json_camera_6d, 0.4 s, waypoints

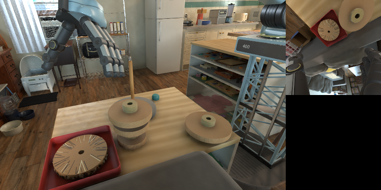R -164 -69 412, -9 99 13, 95 12 -28, 152, tips 0 -105 169, 30 102 171, 0 102 172, -30 101 172. Base. Camera 431, -3 -89 -46
{"arm": {"position": [-0.164, -0.069, 0.412], "rotation": [0.295, -0.101, 0.950, 0.952, 0.119, -0.283], "gripper": 0.152, "thumb": [0.000, -0.105, 0.169], "index": [0.030, 0.102, 0.171], "middle": [0.000, 0.102, 0.172], "ring": [-0.030, 0.101, 0.172]}, "base": [0.000, 0.000, 0.000]}

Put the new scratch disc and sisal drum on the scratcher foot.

{"arm": {"position": [-0.059, -0.052, 0.457], "rotation": [0.297, -0.101, 0.949, 0.951, 0.117, -0.285], "gripper": 0.152, "thumb": [0.000, -0.104, 0.170], "index": [0.030, 0.101, 0.172], "middle": [0.000, 0.102, 0.171], "ring": [-0.030, 0.102, 0.172]}, "base": [0.000, 0.000, 0.000]}
